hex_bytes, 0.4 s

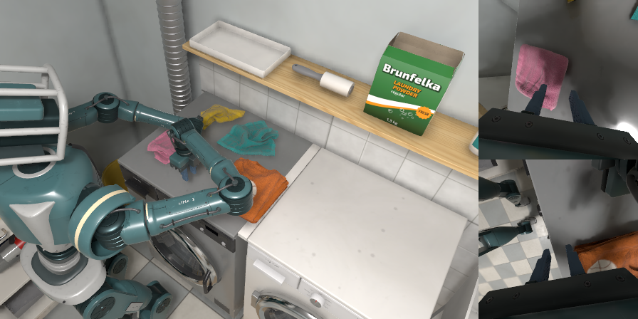R -162 998 819, 1 100 0, 60 0 80, 30. L -220 1095 1031, -33 88 35, 73 47 -50, 44. Base. Camera 1998, 1 75 66, 100 -1 0

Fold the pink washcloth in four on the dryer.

800800800800800800BAE7AA770736624A0A76998C800800800
